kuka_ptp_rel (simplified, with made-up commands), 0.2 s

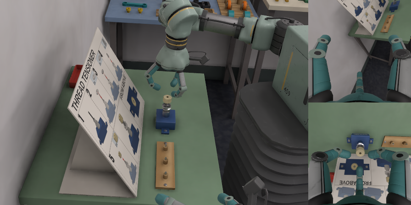R joints 91 32 -68 115 -140 143 157, 437 -130 121, 6 -1 -100, 63 77 3, 45, tips 0 -31 133, 26 15 133, -27 15 133. L joints -25 125 -8 82 2 75 144, 514 415 207, 45 -77 -44, -85 -52 4, 142, tips 0 82 147, 71 -41 147, -71 -41 147. Torso joints 266. Base. Camera 679 816 742, -17 -81 -56, -98 17 5

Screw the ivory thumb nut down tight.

R: PTP_REL {A1 4.65, A2 2.50, A3 -0.21, A4 5.19, A5 0.60, A6 0.20, A7 -3.41}
R: GRIP(45.8)
